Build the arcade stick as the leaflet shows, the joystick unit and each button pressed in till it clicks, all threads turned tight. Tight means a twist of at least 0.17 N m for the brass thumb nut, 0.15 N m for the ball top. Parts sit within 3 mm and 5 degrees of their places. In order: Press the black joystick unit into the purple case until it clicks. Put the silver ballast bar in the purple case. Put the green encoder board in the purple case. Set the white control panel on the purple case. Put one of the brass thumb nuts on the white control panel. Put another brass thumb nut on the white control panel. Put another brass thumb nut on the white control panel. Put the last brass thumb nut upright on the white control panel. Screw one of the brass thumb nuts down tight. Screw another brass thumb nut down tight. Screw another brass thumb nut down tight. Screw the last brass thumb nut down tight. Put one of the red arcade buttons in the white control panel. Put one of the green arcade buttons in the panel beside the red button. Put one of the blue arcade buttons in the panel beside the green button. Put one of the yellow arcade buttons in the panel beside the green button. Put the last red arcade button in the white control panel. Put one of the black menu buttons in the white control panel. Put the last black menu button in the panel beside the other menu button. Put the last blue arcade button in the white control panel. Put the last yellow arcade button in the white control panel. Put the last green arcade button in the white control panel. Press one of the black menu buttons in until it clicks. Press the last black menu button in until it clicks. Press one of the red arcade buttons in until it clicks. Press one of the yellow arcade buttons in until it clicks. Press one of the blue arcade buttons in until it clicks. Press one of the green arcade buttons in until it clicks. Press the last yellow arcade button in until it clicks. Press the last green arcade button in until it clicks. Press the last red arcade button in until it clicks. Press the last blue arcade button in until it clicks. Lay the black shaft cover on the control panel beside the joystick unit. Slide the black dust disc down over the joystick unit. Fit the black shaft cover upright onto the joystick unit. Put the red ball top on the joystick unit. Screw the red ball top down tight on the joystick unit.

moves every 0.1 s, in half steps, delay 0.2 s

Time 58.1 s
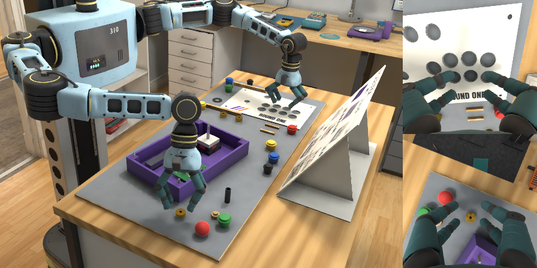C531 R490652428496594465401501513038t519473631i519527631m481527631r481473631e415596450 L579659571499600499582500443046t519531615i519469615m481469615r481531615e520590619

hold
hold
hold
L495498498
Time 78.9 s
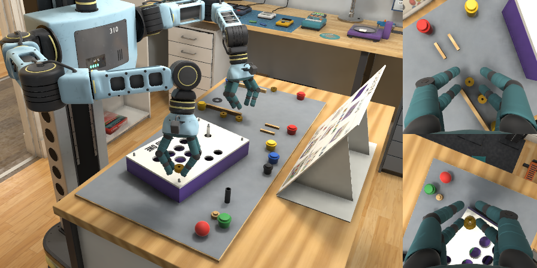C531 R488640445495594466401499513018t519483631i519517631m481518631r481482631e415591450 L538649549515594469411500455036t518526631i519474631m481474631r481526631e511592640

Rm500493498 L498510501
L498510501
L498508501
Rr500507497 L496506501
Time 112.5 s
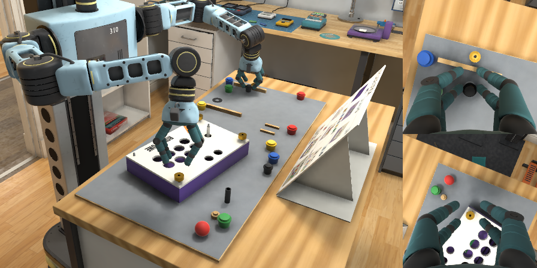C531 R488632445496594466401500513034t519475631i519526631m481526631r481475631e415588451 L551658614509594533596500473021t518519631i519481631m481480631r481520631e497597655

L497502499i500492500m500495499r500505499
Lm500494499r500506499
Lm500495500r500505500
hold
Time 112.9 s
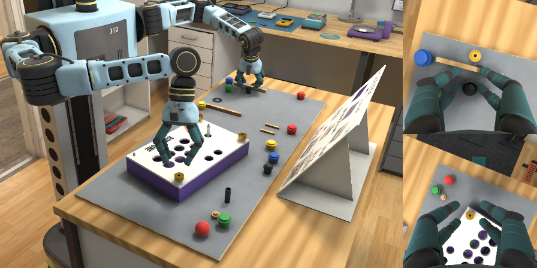C531 R488632445496594466401500513034t519475631i519526631m481526631r481475631e415588451 L551659614510594533596500473036t518526631i519474631m481476630r481524630e498597655

Lm500498501
Lr500501501
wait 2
L499482503
L500468506500504500500
L509462524500512500500
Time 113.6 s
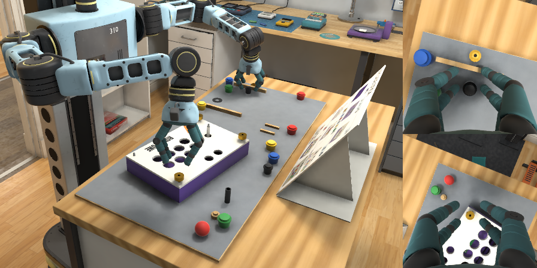C531 R488632445496594466401500513034t519475631i519526631m481526631r481475631e415588451 L551659614510594533596500473037t518527631i519473631m481472631r481527631e497597655

L518468544500520500500e474512516
L525480557500528500500
L528492560500530500500t500499500i500502500m500501500r500499500
L525504553500526500500t500494499i500509498m500509498r500491498
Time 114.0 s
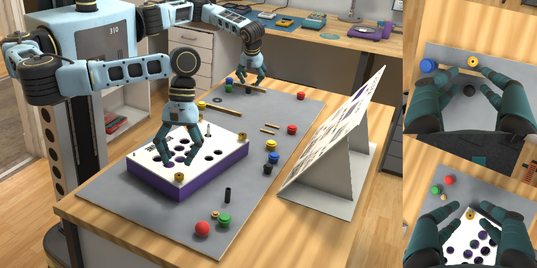C531 R488632445496594466401500513034t519475631i519526631m481526631r481475631e415588451 L554653619512594532594500465038t518527631i519473631m481472631r481527631e493599658

L519510542499518498500t500499500i500502500m500501500r500499500
L509508524501510497500t500492498i500511497m500511497r500488497
Lt500502501i500497501m500498501r500502501
hold
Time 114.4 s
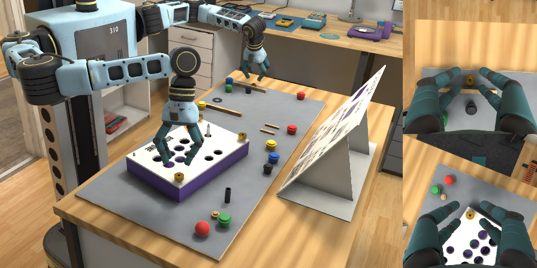C531 R488632445496594466401500513034t519475631i519526631m481526631r481475631e415588451 L559654628516594529587500451030t518524631i519478631m481477630r481523631e489600660

L497498499500500500500t500504501r500505501
hold
Li500499500
hold
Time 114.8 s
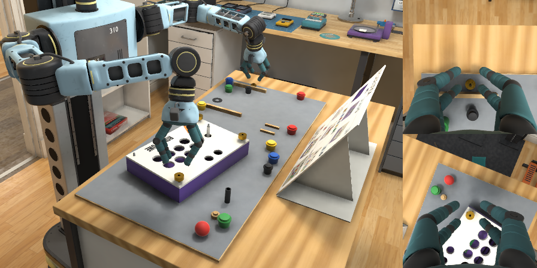C531 R488632445496594466401500513034t519475631i519526631m481526631r481475631e415588451 L559654629517594529587500450033t518525631i519476631m481476631r481524631e489600660

hold
L499500498500510500500
L499502498500522500500
L501504497500528500500
L501506497499528498500
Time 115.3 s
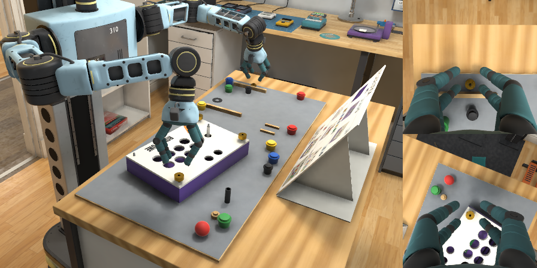C531 R488632445496594466401500513034t519475631i519526631m481526631r481475631e415588451 L559654629518594529585500447033t518525631i519475631m481475631r481525631e489600661

L499516498499520498500
L497526499
L497528499
L497524499
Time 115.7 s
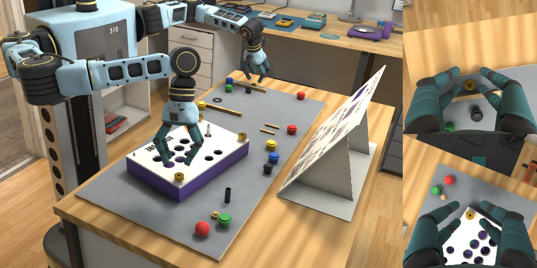C531 R488632445496594466401500513034t519475631i519526631m481526631r481475631e415588451 L560657628522594526576500435034t518525631i519475631m481475631r481525631e487600661

L497516499
L497510499
hold
L498502501
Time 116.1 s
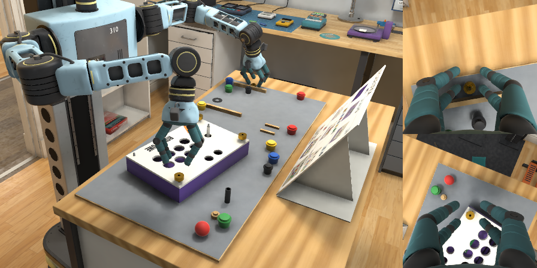C531 R488632445496594466401500513034t519475631i519526631m481526631r481475631e415588451 L560661628522594526576500435034t518525631i519475631m481475631r481525631e488600661

hold
Lt500495500i500505500m500505500r500495500
hold
Lt500495500i500505500
Lt500497500i500504500m500505500r500496500
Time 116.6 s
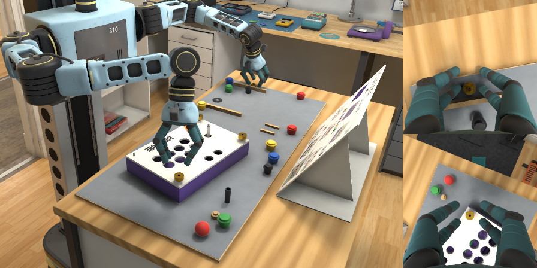C531 R488632445496594466401500513034t519475631i519526631m481526631r481475631e415588451 L560661628522594526576500435030t518523631i519477631m481476631r481523631e488600661

Lm500502500r500499500
Lt500493498i500511497m500512497r500490497
Lt500486495i500520492m500522492r500480492
Lt500501500i500499500m500505500r500500501
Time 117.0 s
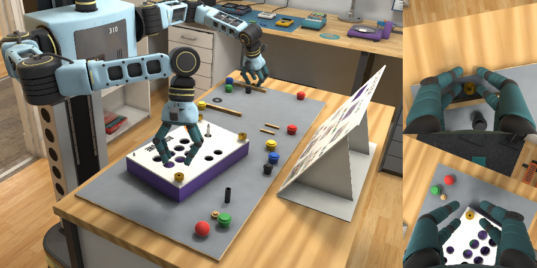C531 R488632445496594466401500513034t519475631i519526631m481526631r481475631e415588451 L560661628522594526576500435021t518519631i519482631m481476631r481519631e488600661

Lm500502501
Lt500508503
Lr500502501
Lr500502500
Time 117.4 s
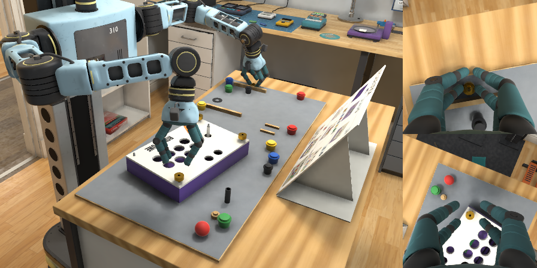C531 R488632445496594466401500513034t519475631i519526631m481526631r481475631e415588451 L560661628522594525576500435015t518517631i519486630m481481631r481517631e488600661

L498498501m500502500
L498488501
L497478499502502499500e498506501
L499470496502506499500m500502500r500499500
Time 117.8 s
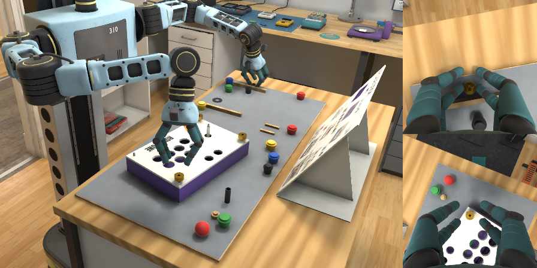C531 R488632445496594466401500513034t519475631i519526631m481526631r481475631e415588451 L560661628522594525576500435020t518518631i519482631m481482631r481520631e488600661

L503474486500522500500m500500499
L514482474500550500500m500499500
L522492460500580500500r500499500
L525496451499600498500e494506502
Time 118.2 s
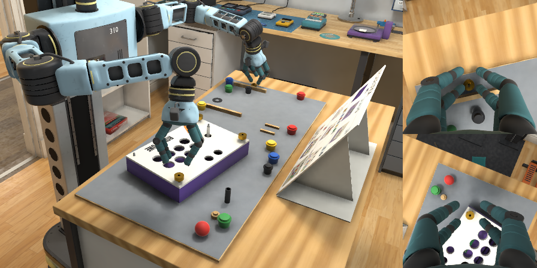C531 R488632445496594466401500513034t519475631i519526631m481526631r481475631e415588451 L561657626526594523566500425020t518518631i519482631m481483631r481519631e487600661

L522498450499606498500
L520498455499602498500
L514502463499584498500
L508504476497560499500
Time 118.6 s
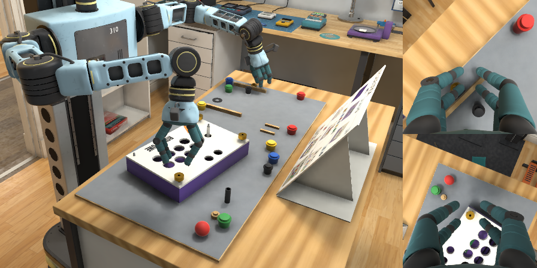C531 R488632445496594466401500513034t519475631i519526631m481526631r481475631e415588451 L566657617534594504510501400020t518518631i519482631m481482631r481518631e487601662

L503506486497534499500
L500504494499516498500
L497502499
hold
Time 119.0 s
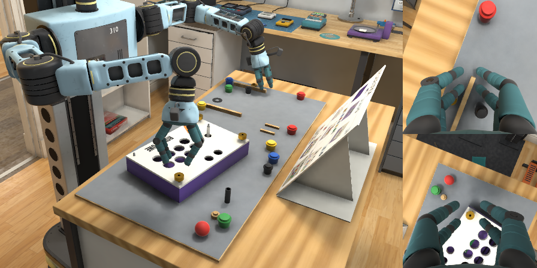C531 R488632445496594466401500513034t519475631i519526631m481526631r481475631e415588451 L568658613534594494482500402020t518518631i519482631m481482631r481518631e487600662

Lt500504500i500496500m500495500r500504500
hold
Lt500504500i500496500m500496500
hold
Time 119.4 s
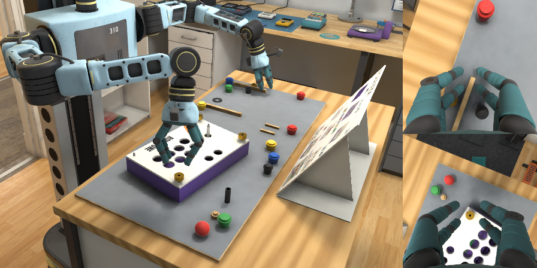C531 R488632445496594466401500513034t519475631i519526631m481526631r481475631e415588451 L567658613534594494481500402025t518521631i519480631m481479631r481521631e487600662

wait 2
L497500499
L497502499
L498504501
hold
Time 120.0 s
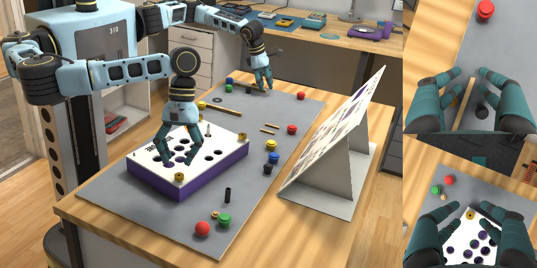C531 R488632445496594466401500513034t519475631i519526631m481526631r481475631e415588451 L567658613534594494481500402029t518523631i519478631m481478631r481522631e487600662

L496502501
hold
Lt500496499i500505499m500506499r500494499
Lt500485495i500521492m500522492r500478492
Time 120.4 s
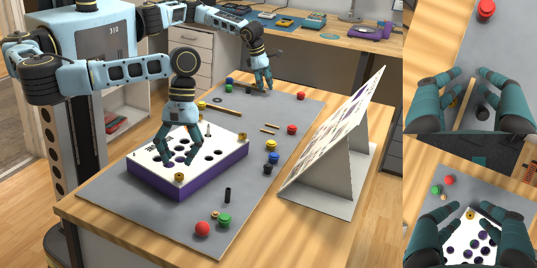C531 R488632445496594466401500513034t519475631i519526631m481526631r481475631e415588451 L567659613534594494481500402029t518523631i519478631m481478631r481522631e487600662

L497498499t500494498i500508498m500508498r500492498
Lt500484494i500524490m500524489r500476489
Lt500505503i500492504m500492504r500508504
Li500491504m500491504
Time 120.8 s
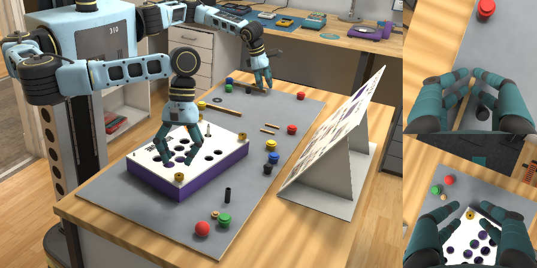C531 R488632445496594466401500513034t519475631i519526631m481526631r481475631e415588451 L567659613534594494481500402005t518512628i519491627m481492627r481508627e487600662

hold
Lr500507502
hold
hold
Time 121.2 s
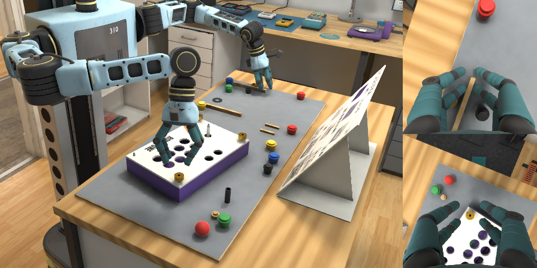C531 R488632445496594466401500513034t519475631i519526631m481526631r481475631e415588451 L567659613534594494481500402018t518517631i519483631m481484631r481516631e487600662

L496482501498496501500m500499500
L496466506499488503500
L489462517500460506500
L481470530499432509500e507502495
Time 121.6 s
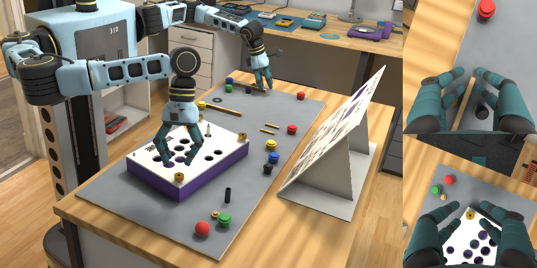C531 R488632445496594466401500513034t519475631i519526631m481526631r481475631e415588451 L567657614534594494484500401019t518518631i519482631m481483631r481518631e486600662

L479482535501412508500e511502494
L477490538502404506500t500506500i500494500m500494500r500505500e512500493
L479496537503402501500t500507500i500493500m500493500r500507500e514496493
L479502537506404498500e514496493
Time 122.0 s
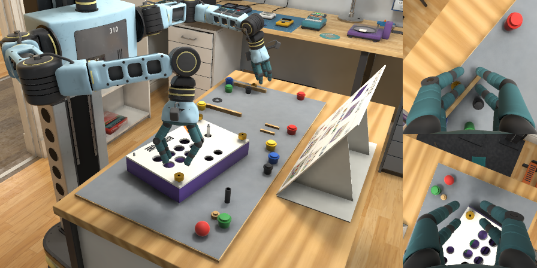C531 R488632445496594466401500513034t519475631i519526631m481526631r481475631e415588451 L564653620528595509531499405021t518518631i519482631m481482631r481518631e487600661

L479508535507414495500
L480512533506430494500
L487508522504456494500t500501500i500499500m500499500
L491504512
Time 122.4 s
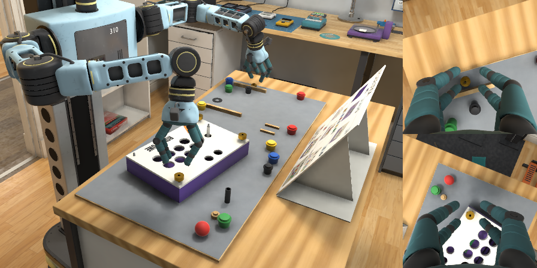C531 R488632445496594466401500513034t519475631i519526631m481526631r481475631e415588451 L561654627522594525576500435033t518524631i519476631m481476631r481525631e489600661

hold
hold
hold
L496516501501502502500
L494532502501504502500
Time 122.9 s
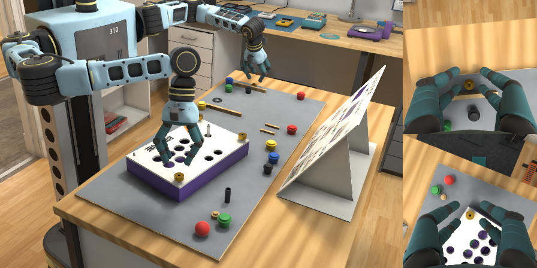C531 R488632445496594466401500513034t519475631i519526631m481526631r481475631e415588451 L560655628520594528581499442034t518525631i519475631m481475631r481525631e489600661

L494534502
L496524501
L498512501
L497506499t500494500i500505500m500505500r500495500
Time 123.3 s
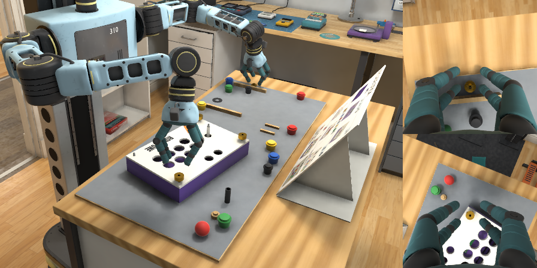C531 R488632445496594466401500513034t519475631i519526631m481526631r481475631e415588451 L560660628520594528580501440034t518525631i519475631m481475631r481525631e489599661

hold
Lt500494500i500505500m500505500r500495500
Lt500496499i500505499m500505499r500495499
Lt500488495i500518493m500518493r500481493
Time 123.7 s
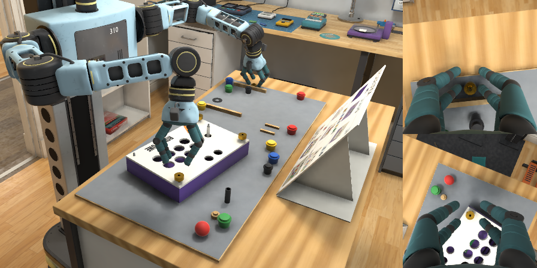C531 R488632445496594466401500513034t519475631i519526631m481526631r481475631e415588451 L560661628520594527580500440026t518520631i519479631m481479631r481521631e489599661

Lt500499500i500502500m500502500r500498500
L501498497t500502501
L506498494502498499500m500499501
L514498491
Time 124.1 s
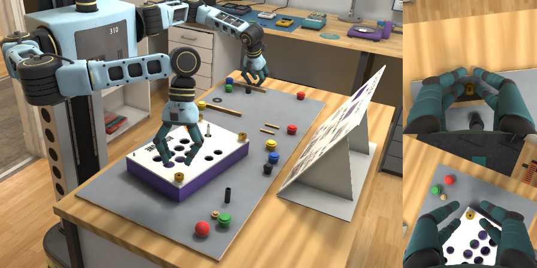C531 R488632445496594466401500513034t519475631i519526631m481526631r481475631e415588451 L560661628520594527580500440009t518514629i519488629m481482630r481518631e489599660

L521498486500496500500i500498501
L526500482499494498500
L532500476499494498500
L537498474499494498500m500502500
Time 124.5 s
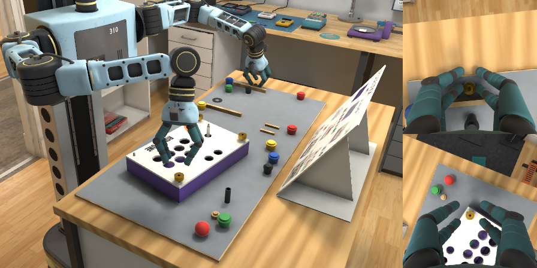C531 R488632445496594466401500513034t519475631i519526631m481526631r481475631e415588451 L563661627519594528581501442020t518518631i519482631m481481631r481519631e493598658

L541498472500492500500
L543498472
L542498470499494498500
L542498470m500503499
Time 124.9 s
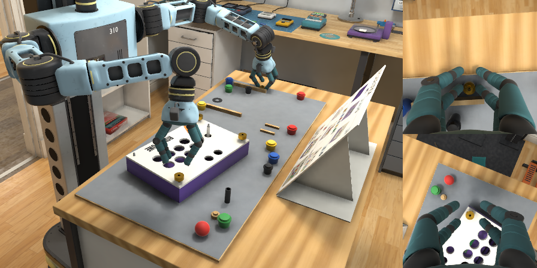C531 R488632445496594466401500513034t519475631i519526631m481526631r481475631e415588451 L570661622518594529584501446020t518518631i519482631m481480632r481518631e501597652

L544500469
L542500470
Re501500502 L541498472m500503499e536486453
L537498474
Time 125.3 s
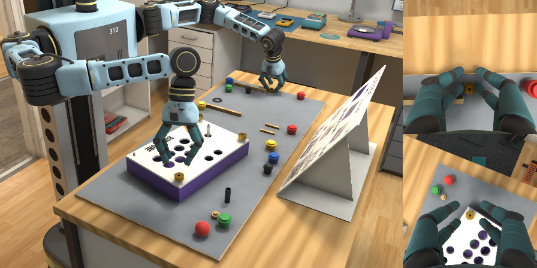C531 R488632445496594466401500513034t519475631i519526631m481526631r481475631e415588451 L578661617517594529585501447020t518518631i519482631m481481631r481518631e508596644

L533498480501500497500
L526498482
L517498488m500503499
L510498492
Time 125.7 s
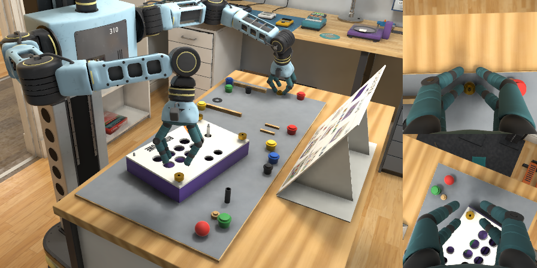C531 R488632445496594466401500513034t519475631i519526631m481526631r481475631e415588451 L585661612517594529585501447020t518518631i519482631m481481631r481518631e513594637

hold
Lt500506500i500494500m500497500r500506500
Lm500496500r500508500
L497500499i500494500m500495500r500508500
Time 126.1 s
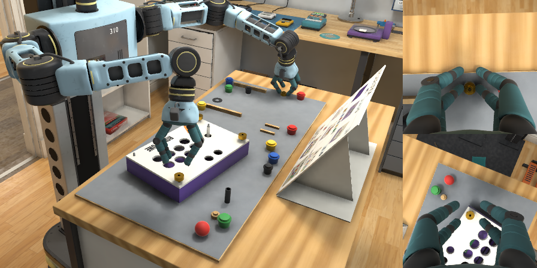C531 R488632445496594466401500513034t519475631i519526631m481526631r481475631e415588451 L587661611518594529585500447020t518518631i519482631m481481631r481519631e514593636

Lm500496500r500507500
Lm500497500
L498498501m500497500
L498498501502500499500r500502500
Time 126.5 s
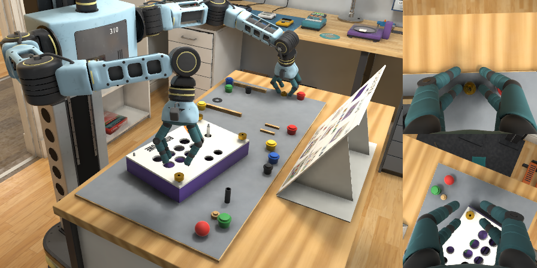C531 R488632445496594466401500513034t519475631i519526631m481526631r481475631e415588451 L587661611518594529585500447032t518524631i519476631m481477631r481526631e514593636

L497494499512498493500r500501500
L494492496526496484500
L490488491542498474500r500499500
L489488487552498468500m500501500r500497500
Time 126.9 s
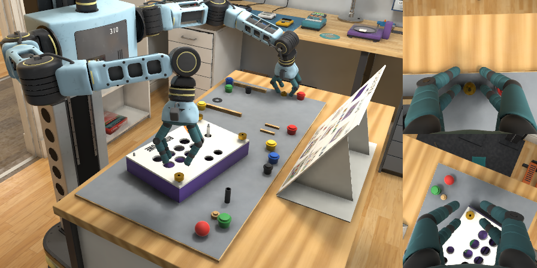C531 R488632445496594466401500513034t519475631i519526631m481526631r481475631e415588451 L587661611520592533585500448033t518524631i519475631m481475631r481528631e514593635

L491490486558500466500
L491492486559500464500
L491494488554500468500
L492496490546500473500
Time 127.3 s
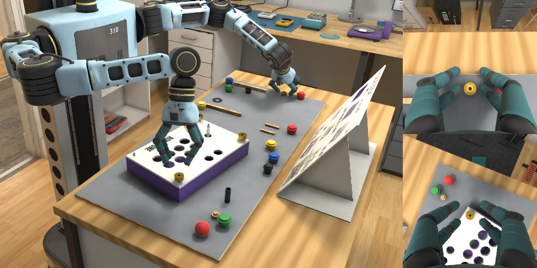C531 R488632445496594466401500513034t519475631i519526631m481526631r481475631e415588451 L586659609535572560586501449033t518524631i519475631m481475631r481526631e518594628

L493498492533500480500
L494498496522502486500
L495498498512500493500
hold
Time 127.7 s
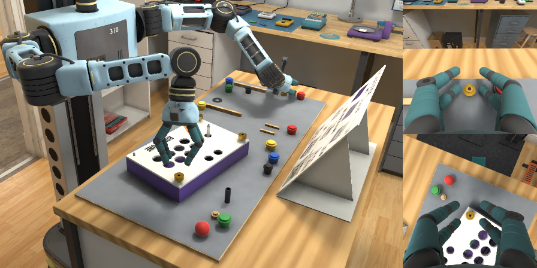C531 R488632445496594466401500513034t519475631i519526631m481526631r481475631e415588451 L586658608545547576586500449033t518524631i519475631m481476631r481525631e520596621

hold
hold
hold
hold
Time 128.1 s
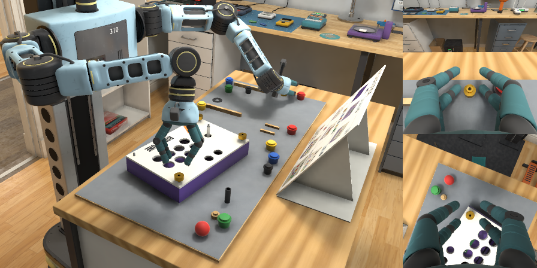C531 R488632445496594466401500513034t519475631i519526631m481526631r481475631e415588451 L586658608546543578586501449033t518524631i519475631m481476631r481525631e521596620

hold
L496504501
L496508501499500498500
L498508501
L497506499
hold
L496500501
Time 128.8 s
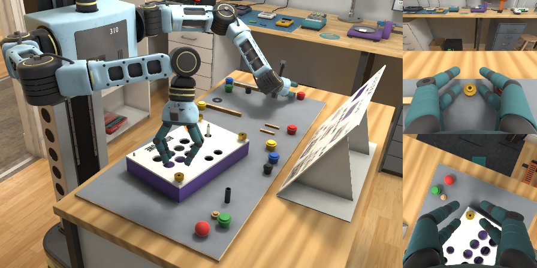C531 R488632445496594466401500513034t519475631i519526631m481526631r481475631e415588451 L586659608546543577586500449033t518524631i519475631m481476631r481525631e521597619

hold
Lt500495500i500506500m500504500r500495500
L498500501m500504500
Lt500495500m500504500
Lt500496500i500504500m500505500r500495500
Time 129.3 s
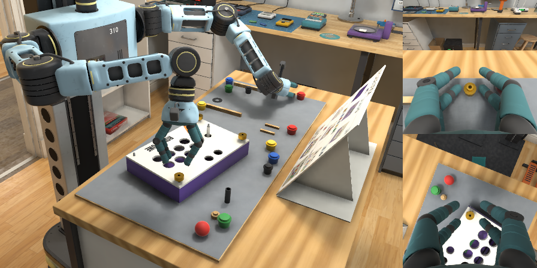C531 R488632445496594466401500513034t519475631i519526631m481526631r481475631e415588451 L585660608546543577586500449026t518521631i519479631m481477631r481522631e521597619

hold
Lt500497499i500506498m500505499r500495499
Lt500489496i500517493m500516494r500484494
Lt501500500i500501500m500504500r500498500
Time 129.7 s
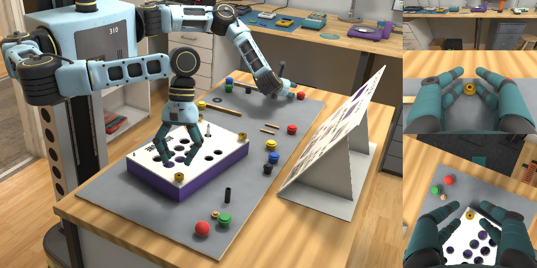C531 R488632445496594466401500513034t519475631i519526631m481526631r481475631e415588451 L585660608546543577586500449018t518517631i519483631m481480631r481519631e521597619

Lt500502501i500496501
Lt500506502
Lm500504500
Li500498501r500499500
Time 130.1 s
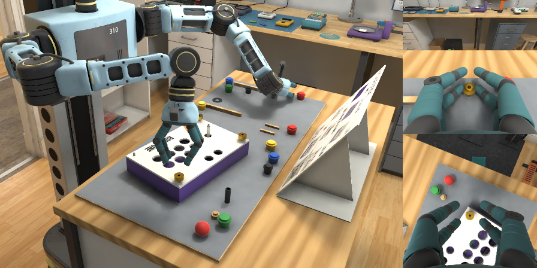C531 R488632445496594466401500513034t519475631i519526631m481526631r481475631e415588451 L585660608546543577586500449015t519516631i519485630m481481631r481518631e521597619

hold
Lm500505499
L498498501r500498500
L498494501
L500488500m500505499
L498478501r500497499
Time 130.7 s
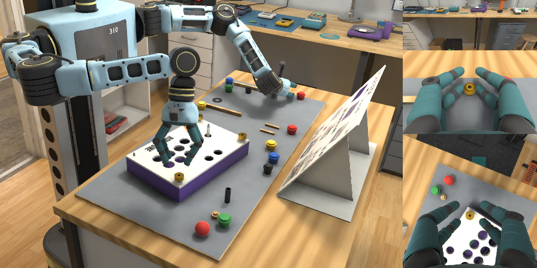C531 R488632445496594466401500513034t519475631i519526631m481526631r481475631e415588451 L585660608546543577586500449018t518517631i519483631m481482632r481519632e521597619

L496472501r500496499
L496468499r500495499
L498470501m500504498r500495498
L498476501500500500500
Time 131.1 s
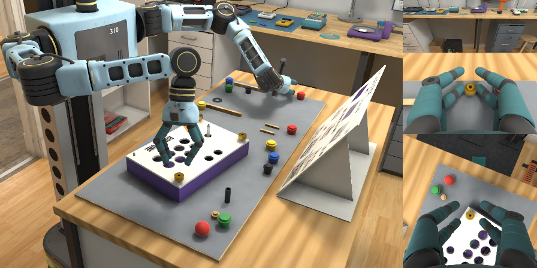C531 R488632445496594466401500513034t519475631i519526631m481526631r481475631e415588451 L586656608546544577586500449018t518517631i519483631m481483632r481519632e520595621

L497484499r500494498
hold
Lr500494498
hold
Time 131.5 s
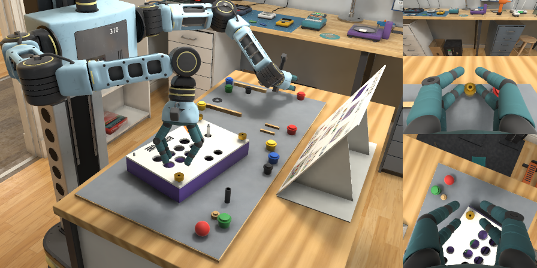C531 R488632445496594466401500513034t519475631i519526631m481526631r481475631e415588451 L586653608546544577586500449018t518517631i519483631m481483631r481519631e520594622

Lr500494498
Lr500494498
hold
Lm500505499r500494498
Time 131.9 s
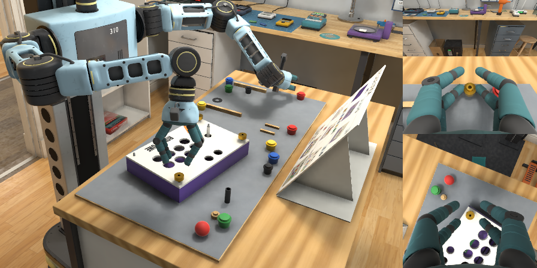C531 R488632445496594466401500513034t519475631i519526631m481526631r481475631e415588451 L586653608546544577586500449018t518517631i519483631m481482631r481518631e520594622

L496492499r500493498
L492482496
L486470490497500503500m500506498
L482462485492502507500
L476456481484502514500m500507498
